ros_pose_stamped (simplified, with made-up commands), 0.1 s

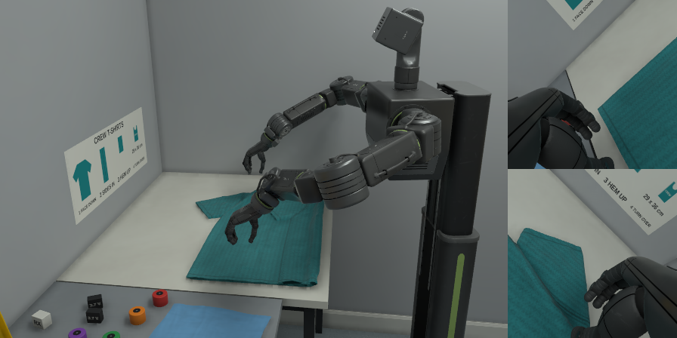R 479 -398 132, -1 0 -100, 99 -17 -1, 30, tips 12 18 104, 17 60 106, 3 61 105, -10 61 102, -23 63 92. L 510 143 131, 4 -1 -100, -99 17 -4, 30, tips 13 -18 104, 17 -61 105, 3 -60 106, -11 -61 102, -24 -63 92. Base. Camera 456 1356 775, 1 -94 -34, -100 -1 -3
right_pose: {position: {x: 0.4791, y: -0.3983, z: 0.1324}, orientation: {x: -0.763, y: -0.646, z: 0.003, w: 0.003}}
right_gripper: {position: 0.0298}
right_thumb: {thumb_x: 0.0124, thumb_y: 0.0180, thumb_z: 0.1045}
right_index: {index_x: 0.0172, index_y: 0.0599, index_z: 0.1058}
right_middle: {middle_x: 0.0033, middle_y: 0.0609, middle_z: 0.1054}
right_ring: {ring_x: -0.0102, ring_y: 0.0610, ring_z: 0.1020}
right_little: {little_x: -0.0230, little_y: 0.0627, little_z: 0.0921}
left_pose: {position: {x: 0.5103, y: 0.1429, z: 0.1309}, orientation: {x: -0.645, y: 0.764, z: -0.015, w: 0.011}}
left_gripper: {position: 0.0299}
left_thumb: {thumb_x: 0.0130, thumb_y: -0.0180, thumb_z: 0.1042}
left_index: {index_x: 0.0175, index_y: -0.0607, index_z: 0.1055}
left_middle: {middle_x: 0.0035, middle_y: -0.0603, middle_z: 0.1056}
left_ring: {ring_x: -0.0108, ring_y: -0.0612, ring_z: 0.1021}
left_little: {little_x: -0.0236, little_y: -0.0627, little_z: 0.0920}
base: {forward: 0.0000, left: 0.0000, turn_left: 0.000}

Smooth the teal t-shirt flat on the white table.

right_pose: {position: {x: 0.5400, y: -0.3941, z: 0.1393}, orientation: {x: -0.763, y: -0.646, z: 0.001, w: -0.001}}
right_thumb: {thumb_x: 0.0122, thumb_y: 0.0178, thumb_z: 0.1052}
right_index: {index_x: 0.0172, index_y: 0.0601, index_z: 0.1058}
right_middle: {middle_x: 0.0034, middle_y: 0.0611, middle_z: 0.1054}
right_ring: {ring_x: -0.0103, ring_y: 0.0609, ring_z: 0.1020}
right_little: {little_x: -0.0229, little_y: 0.0626, little_z: 0.0921}
left_pose: {position: {x: 0.5527, y: 0.1343, z: 0.1382}, orientation: {x: -0.645, y: 0.764, z: -0.009, w: 0.009}}
left_thumb: {thumb_x: 0.0131, thumb_y: -0.0177, thumb_z: 0.1043}
left_index: {index_x: 0.0174, index_y: -0.0609, index_z: 0.1055}
left_middle: {middle_x: 0.0035, middle_y: -0.0602, middle_z: 0.1056}
left_ring: {ring_x: -0.0109, ring_y: -0.0611, ring_z: 0.1021}
left_little: {little_x: -0.0235, little_y: -0.0625, little_z: 0.0920}
base: {forward: -0.0001, left: 0.0001, turn_left: 0.000}
